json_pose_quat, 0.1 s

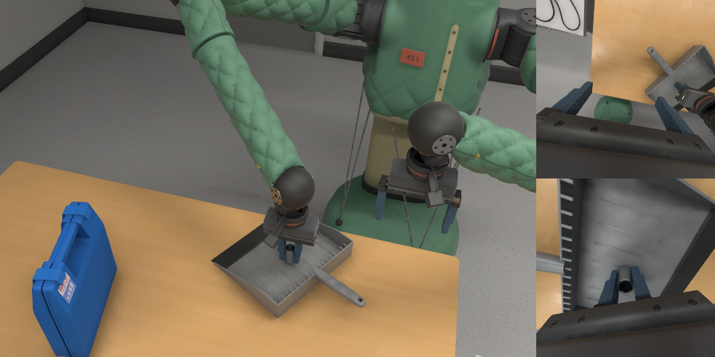R 781 -222 26, 0 0 -100, 1 -100 0, 23. L 800 13 237, 0 0 -100, 0 -100 0, 110. Camera 1532 -46 955, -71 -22 -67, -29 96 0
{"right": {"position": [0.781, -0.222, 0.026], "rotation": [0.001, -1.000, -0.004, -0.001], "gripper": 0.023}, "left": {"position": [0.800, 0.013, 0.237], "rotation": [0.001, -1.000, 0.000, 0.001], "gripper": 0.110}}

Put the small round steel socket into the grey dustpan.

{"right": {"position": [0.782, -0.223, 0.026], "gripper": 0.060}, "left": {"position": [0.801, 0.012, 0.237]}}
